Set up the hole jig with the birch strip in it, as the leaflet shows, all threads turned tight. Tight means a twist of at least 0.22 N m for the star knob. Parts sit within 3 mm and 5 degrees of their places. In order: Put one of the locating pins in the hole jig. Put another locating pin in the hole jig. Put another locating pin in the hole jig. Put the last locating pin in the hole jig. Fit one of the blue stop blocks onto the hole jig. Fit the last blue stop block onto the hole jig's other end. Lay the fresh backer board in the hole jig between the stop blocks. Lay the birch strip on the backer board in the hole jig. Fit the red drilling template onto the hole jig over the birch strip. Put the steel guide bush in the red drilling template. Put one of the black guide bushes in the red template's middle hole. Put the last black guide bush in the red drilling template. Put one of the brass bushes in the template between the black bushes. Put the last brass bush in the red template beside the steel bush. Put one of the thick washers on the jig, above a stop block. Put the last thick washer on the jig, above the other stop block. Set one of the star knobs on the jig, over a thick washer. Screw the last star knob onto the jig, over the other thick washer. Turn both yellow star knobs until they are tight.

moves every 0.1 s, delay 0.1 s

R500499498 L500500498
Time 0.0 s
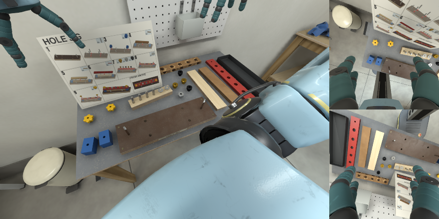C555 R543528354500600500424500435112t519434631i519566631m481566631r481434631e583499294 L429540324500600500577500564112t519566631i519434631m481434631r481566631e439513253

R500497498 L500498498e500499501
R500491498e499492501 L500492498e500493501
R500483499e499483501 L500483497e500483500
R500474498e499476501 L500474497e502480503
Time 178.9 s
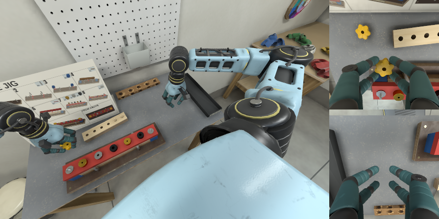C555 R515613341499600499412499452020t518482631i519518631m481518631r481482631e589554325 L404620289499600500589501546019t519518631i519482631m481481631r481519631e389539218

R526505529 L574490514e518491536
R515504517 L573491513e521492538
L574491513e525492540
L574491513
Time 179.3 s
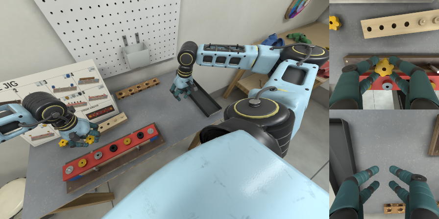C555 R522614351499600499412499452020t518482631i519518631m481518631r481482631e593550321 L427617294499600499589501546019t519518631i519482631m481481631r481519631e394537228

L573490513
L573490513
L573490513
L574491514
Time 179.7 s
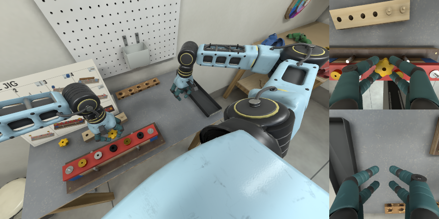C555 R523614351500600500412500452020t518482631i519518631m481518631r481482631e593550321 L450614299499600499589501546019t519518631i519482631m481481631r481519631e403535241

L573492514
L571494513
L567497512
L554503509
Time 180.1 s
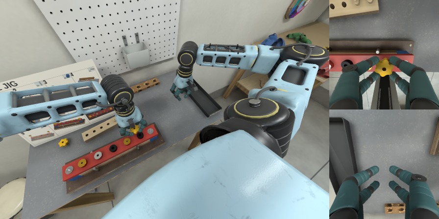C555 R522614351500600500412500452020t518482631i519518631m481518631r481482631e593550321 L473612303499600499589501546019t519518630i519482631m481481631r481519631e417535253

L539508506
L522508503
hold
hold
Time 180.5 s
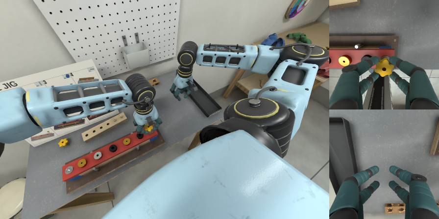C555 R522614351500600500412500452020t518482631i519518631m481518631r481482631e592550321 L485614306499600499589501546019t519518630i519482631m481481631r481519631e427538259

hold
hold
R501499499
hold
L499499498t499491497i501518493m501516494r501483494
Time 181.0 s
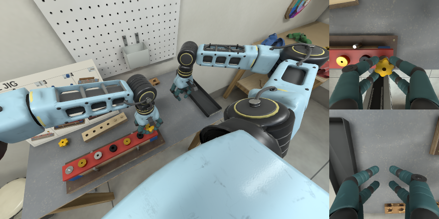C555 R522614351500600500412499452020t518482631i519518631m481518631r481482631e592550321 L485614306500600499589501546019t519518630i519482631m481481631r481519631e428538260

hold
hold
L499500498
hold
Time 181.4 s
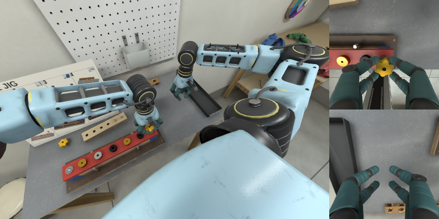C555 R523614351499600500412499452020t518482631i519518631m481518631r481482631e593550320 L485614306500600500589500546019t519518631i519482631m481481631r481519631e428538259

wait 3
L500501499i501517493m501516494r501483494
L500503499
L500506499i501517493m501516494r501483494
L500507499i501517493m501516494r501483494
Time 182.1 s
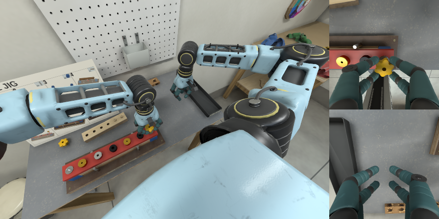C555 R523614351500600500412499452020t518482631i519518631m481518631r481482631e593550320 L485615306500600499589500546019t519518631i519482631m481481631r481519631e428538259

L500507499i501517493m501516493r501483493
L500506498i501517493m501516493r501483493
L500504498i501517493m501516494r501483494
Li501517493m501516494r501483494
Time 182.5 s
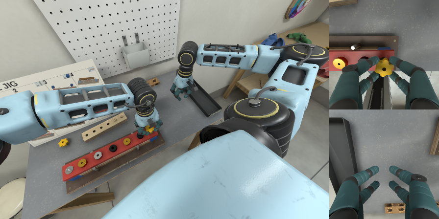C555 R523614351500600500412499452020t518482631i519518631m481518631r481482631e593550321 L485617306500600499589500546019t519518631i519483631m481481630r481519631e428539260

Li501517493m501516494r501483494
Li501517493m501516494r501483494
Li501517493m501516494r501483493
Li501517493m501516494r501483493
Rt500494500i500506500m500506500r500494500 Lt499493498i501513496m501512496r501487496
Rt500492500i500508500m500508500r500492500 L499499499t500498500i500504499m500504499r500496499
Lt500501500i500499500m500499500r500501500
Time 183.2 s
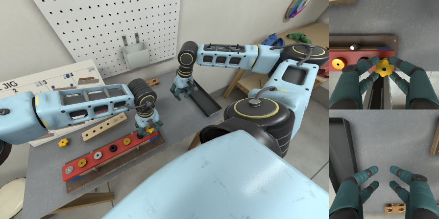C555 R523614351499600500412499452025t518479631i519521631m481520631r481479631e593550320 L485618306500600500589500546019t519518631i519482631m481481631r481520631e428540260

L499498499t500503500i500497500m500497500r500503500
R499498498i500501500r500499500 L499497499t500505500i500495500m500495500r500504500
R498493496500496500500 L497489499500498500500t500507500i500492500m500493500r500506500
R495488493500491500500 L493481498500495500500r500505500e495487495
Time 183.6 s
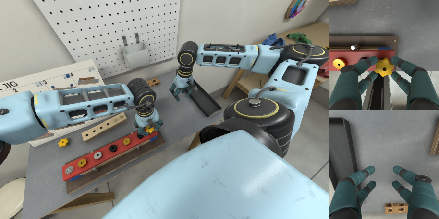C555 R522614351500600500412499452035t518474631i519526631m481526631r481474631e592550320 L485617306500600500589500546028t519522631i519479631m481477631r481524631e428539260

R491486488501482500500 L479477496500485500500t500502500i500496500m500498500r500502500
R486487482501473500500 L465478495500475500500i500499500
R482490478500466500500 L451486495500466500500r500499500
R480494475500461499500 L443495494500461500500
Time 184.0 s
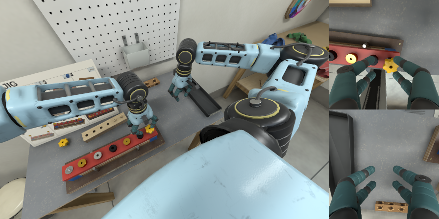C555 R519610348499600500423500436035t518474631i519526631m481526631r481474631e592550321 L478611305500600500580500560036t519526631i519474631m481474631r481527631e424535257

R480497474500459500500 L440503494500458500500
R480499473500458500500 L439508493500457500500
R480499473500458500500 L439510493500456501500
R479499473500458500500 L439511493499456501500
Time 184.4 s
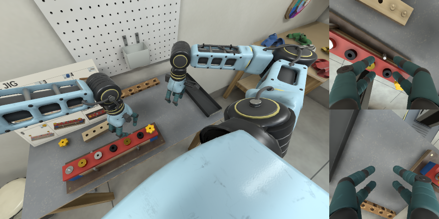C555 R514610340500600500458500409035t518474631i519526631m481526631r481474631e589553324 L460612304501600500546499589036t519526631i519474631m481474631r481526631e413532250

R479499473500458500500 L438511494500456501500
R479500473500458500500e482510513 L438511494500457500500
R479500474500458500500e481510513 L438511493500457500500
R479500474500458500500e478508514 L439511493500457500500
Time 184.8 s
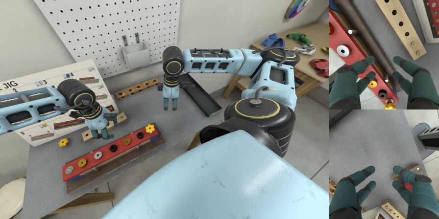C555 R507610332500600500503500400035t518474631i519526631m481526631r481474631e584556328 L441615302500600500500500600036t519526631i519474631m481474631r481526631e405533242

R479499473500458500500e477510513 L439512493500457501500e485502481
R480499473500459500500 L439512493500457501500
R480499473500459500500 L439511494500457501500
R480500473500458500500 L438511494500456501500
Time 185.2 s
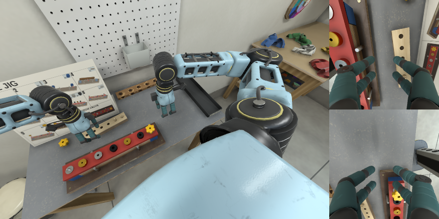C555 R501610324500600500546500411035t518474631i519526631m481526631r481474631e578559332 L422619301500600500454500589036t519526631i519474631m481474631r481526631e399533235

R479500473500458500500 L438511493500456500500
R479500473500458500500 L438511493500457500500
R479500473500458500500 L439512493500457500500
R480500474500459501500 L440513494500457501500e492518492
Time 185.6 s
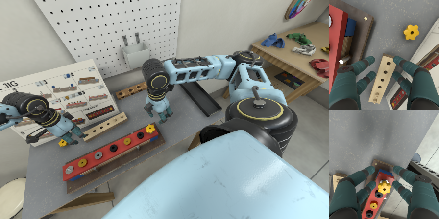C555 R494610316500600500581500441035t518474631i519526631m481526631r481474631e569563336 L402623299501600500419501558036t519526631i519474631m481474631r481526631e395536230

R481501475500460501500 L442516494500459501500e493523495
R482503476500463500500 L447519494500462501500e496522500
R485505480500469500500 L459521495500471501500e499519502
R489506485500477500500 L472521496500480501500e501516505
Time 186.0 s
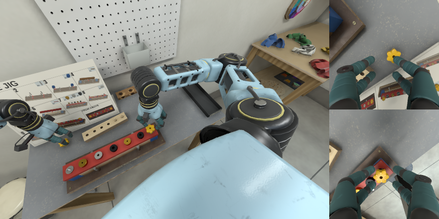C555 R488610309500600500598500480035t518474631i519526631m481526631r481474631e559566338 L384628298501600500402501518036t519526631i519474631m481474631r481526631e393542228

R494505491 L485515498e501513503
Le501508503
R500501498500498501500
hold
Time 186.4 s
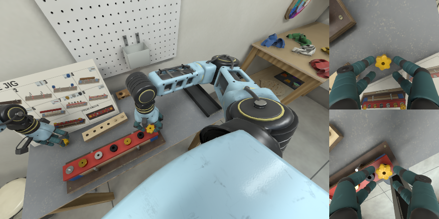C555 R486612306500600500600500495035t518474631i519526631m481526631r481474631e554568339 L379633297500600500400500505036t519526631i519474631m481474631r481526631e393546229

hold
L501500499
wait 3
L502499499
hold
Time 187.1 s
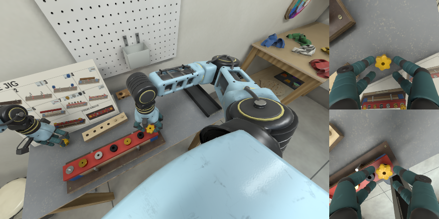C555 R486612306499600500600501496035t518474631i519526631m481526631r481474631e554568338 L379633297500600500400500505036t519526631i519474631m481474631r481526631e393546229

hold
hold
L501505499
L502511498
L502515498
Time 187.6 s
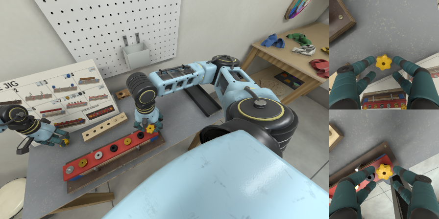C555 R486612306499600500600501496035t518474631i519526631m481526631r481474631e554568338 L379633297500600500400500505036t519526631i519474631m481474631r481526631e393546229

L502515499
L501511499
hold
hold
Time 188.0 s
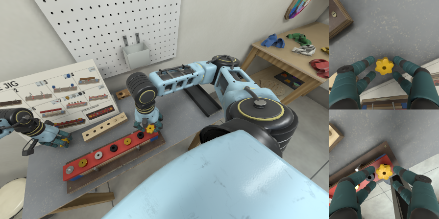C555 R486612306499600500600501496035t518474631i519526631m481526631r481474631e554568338 L380638297500600500400500505036t519526631i519474631m481474631r481526631e393549230

hold
hold
Lt499495500i500506500m500505500r500494500
hold
Lt500495500i500506500m500505500
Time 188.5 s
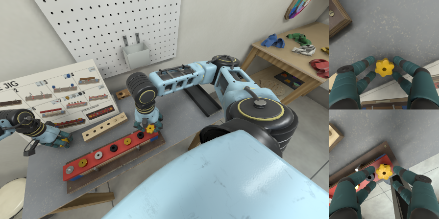C555 R486612306499600500600501496035t518474631i519526631m481526631r481474631e554568338 L380639297500600500400500505034t519525631i519475631m481475631r481525631e393549230

Lt500495500i500506500m500505500r500494500
Lt500495500i500503500m500505500r500499500
Lt500498500i500504499m500502500r500497499
Lt500495498i500510496m500508497r500490496
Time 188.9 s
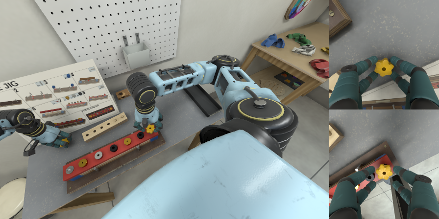C555 R486612306499600500600501496035t518474631i519526631m481526631r481474631e554568338 L380639297500600500400500505024t519519631i519479632m481479631r481521632e393549230

Lt500491496i500516494m500514495r500484494
Lt500490496i500518493m500516494r500482494
Lr500484494
hold
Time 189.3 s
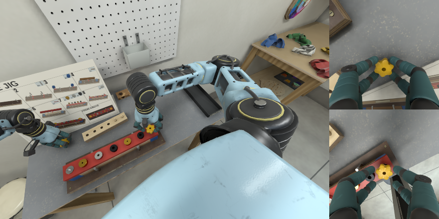C555 R486612306499600500600501496035t518474631i519526631m481526631r481474631e554568338 L380639297500600500400500505020t519518630i519481631m481481631r481519631e393549230

Li500516494
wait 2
L501491498500499500500
L503482496500498500500
L509471490500494500500
L517463483500489500500e490480474
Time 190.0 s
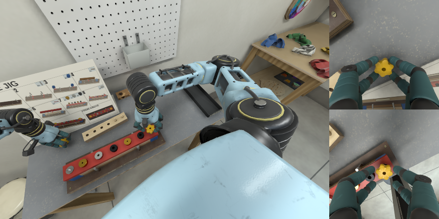C555 R486612306499600500600501496035t518474631i519526631m481526631r481474631e554568338 L380637297500600500400500504020t519517630i519481631m481481631r481518631e393548229

L526460474500484500500e489475467
L533460467500479500500
L538464461500476500500
L541468458500474499500
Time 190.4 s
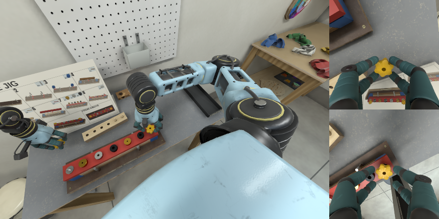C555 R486612306499600500600501496035t518474631i519526631m481526631r481474631e554568338 L386625291499600500400499490020t519517630i519481631m481481631r481518631e390540220

L543472456499473499500e494487459
L544476456499472499500e495493461
L543481457499473499500e497495465
L539486460499475499500
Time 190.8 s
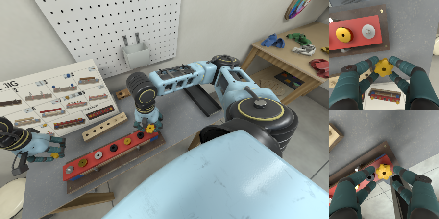C555 R486612306499600500600501496035t518474631i519526631m481526631r481474631e554568339 L399616278499600501407500463020t519517630i519481631m481481631r481518631e387534207

L531495468499480499500
L522503477499486499500
L513505487499492499500
hold
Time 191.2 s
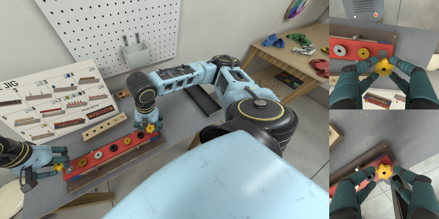C555 R486612306499600500600501496035t518474631i519526631m481526631r481474631e554568339 L409613268499600501419500442020t519517630i519481631m481481631r481518631e387533199

L503502497
hold
hold
Lm500516494
